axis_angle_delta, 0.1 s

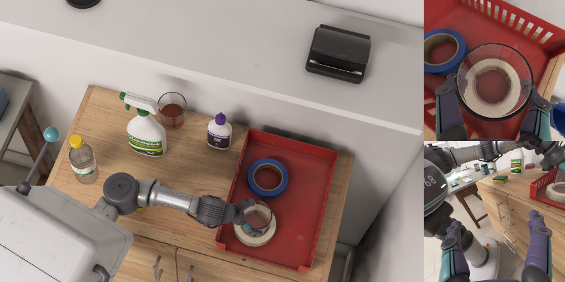R 302 -108 126, -20 93 -30, 98 17 -12, 83, tips 0 -50 96, 8 49 97, -8 49 97. L 514 125 78, 67 -18 -72, -26 -96 0, 70, tips 0 41 97, 8 -42 97, -8 -40 98. Camera 73 -366 1791, 23 38 -89, 88 -48 2

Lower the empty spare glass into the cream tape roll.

right position: 0.0 0.0 0.0
left position: 0.0 0.0 -0.2; gripper: 5.6; thumb: 0.0 -3.6 -0.4; index: 0.0 2.5 0.1; middle: 0.0 3.0 -0.1
